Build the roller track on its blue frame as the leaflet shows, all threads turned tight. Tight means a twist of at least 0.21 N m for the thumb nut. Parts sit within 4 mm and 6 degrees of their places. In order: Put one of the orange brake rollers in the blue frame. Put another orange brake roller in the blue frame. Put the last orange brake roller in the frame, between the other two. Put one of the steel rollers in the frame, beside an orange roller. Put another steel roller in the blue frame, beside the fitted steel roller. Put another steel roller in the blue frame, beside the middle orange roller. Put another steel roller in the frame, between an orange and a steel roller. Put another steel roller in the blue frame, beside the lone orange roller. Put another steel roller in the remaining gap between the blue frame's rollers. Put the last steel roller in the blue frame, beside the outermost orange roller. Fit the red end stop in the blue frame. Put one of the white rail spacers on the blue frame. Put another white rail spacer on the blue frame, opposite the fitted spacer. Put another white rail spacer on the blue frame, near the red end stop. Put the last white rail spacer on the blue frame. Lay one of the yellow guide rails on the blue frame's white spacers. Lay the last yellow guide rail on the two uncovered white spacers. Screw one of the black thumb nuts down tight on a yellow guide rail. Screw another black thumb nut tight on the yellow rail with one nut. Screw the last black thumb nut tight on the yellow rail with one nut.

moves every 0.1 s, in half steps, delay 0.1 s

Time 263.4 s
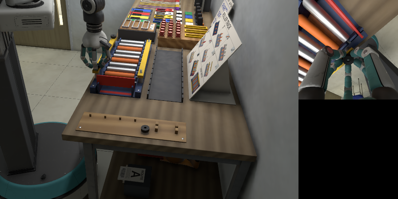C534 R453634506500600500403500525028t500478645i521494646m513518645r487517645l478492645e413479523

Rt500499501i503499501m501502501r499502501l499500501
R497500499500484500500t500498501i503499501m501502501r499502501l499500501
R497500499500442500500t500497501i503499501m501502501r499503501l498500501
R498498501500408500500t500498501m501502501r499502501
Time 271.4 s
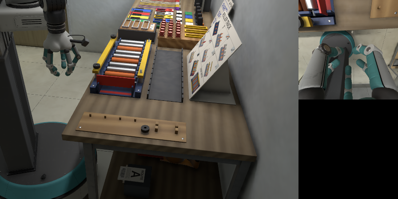C534 R425626475501600500412501453046t500469646i529490647m518525646r482525646l471490647e394474516

R425564448
R431578459
R437590472
R442598482
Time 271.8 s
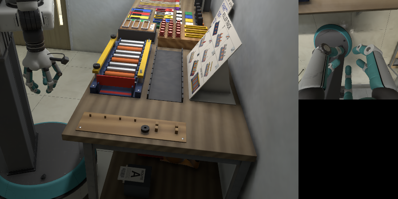C534 R408643464501600500412501453046t500469646i529490647m518525646r482525646l471490647e395484494

R447602491
R449602497
R453604504
R457604511
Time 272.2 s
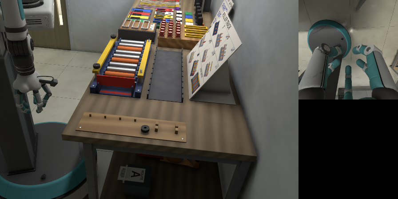C534 R398662462500600500412500453046t500469646i529490647m518525646r482525646l471490647e394496478

R462604520
R465604528
R468604533
R472602536
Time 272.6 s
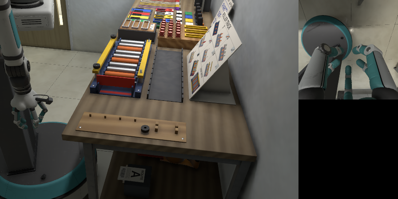C534 R390685466501600500412501453046t500469646i529490647m518525646r482525646l471490647e391518461

R475602539
R477602541
R478602538
R482604535
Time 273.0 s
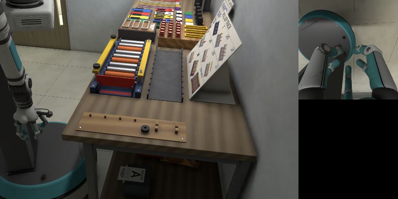C534 R384707474501600500412500453046t500469646i529490647m518525646r482525646l471490647e388542452

R485606532
R487606527
R490602522
R495594516
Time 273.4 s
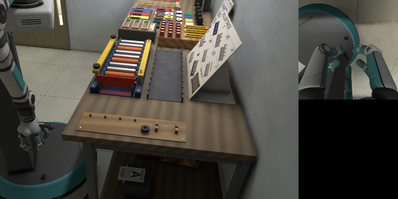C534 R381730481500600500412500453046t500469646i529490647m518525646r482525646l471490647e384568450

R497580511
R499564509
R498540507
R499516504
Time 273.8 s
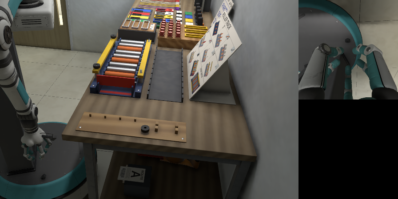C534 R381747483500600500412500452046t500469646i529490647m518525646r482525646l471490647e382585454

hold
hold
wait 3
R503498501
hold
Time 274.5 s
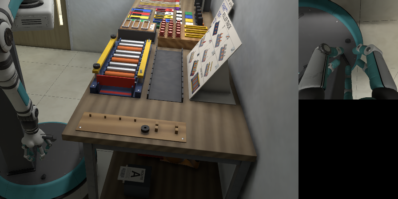C534 R380748483500600500412500453046t500469646i529490647m518525646r482525646l471490647e382587455

hold
hold
R500504500
R500514500e502514499
R500528500e502530499
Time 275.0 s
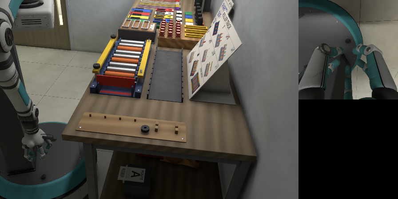C534 R381748483500600500412500453046t500469646i529490647m518525646r482525646l471490647e383589455

R501542502e503542501
R501548502e501548504
R501546502e501546502
R500542500e502544499
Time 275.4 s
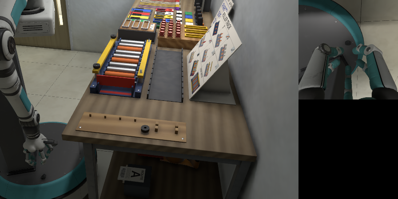C534 R381756483500600500412500453046t500469646i529490647m518525646r482525646l471490647e383596455

R500542500e502544499
R500544500e503546501
R500542500e502542499
R501542502e502542499
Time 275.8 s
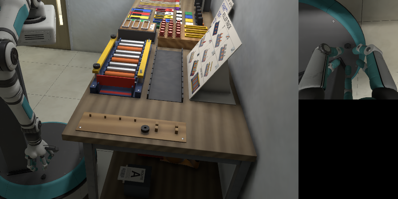C534 R381766483500600500412500453046t500469646i529490647m518525646r482525646l471490647e383606455

R499542503e502544499
R499540503e502542499
R500532500e501532497
R500518500e503520497
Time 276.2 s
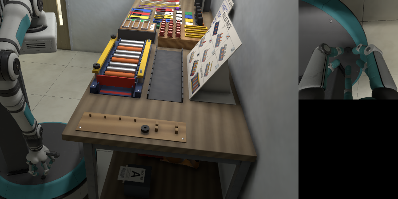C534 R381776483500600500412500452046t500469646i529490647m518525646r482525646l471490647e383616455

hold
hold
hold
R500500500
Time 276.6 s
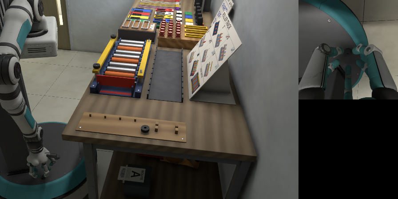C534 R381777483500600500412500452046t500469646i529490647m518525646r482525646l471490647e383617455

hold
R504506501501500502500
R513516500
R516522499
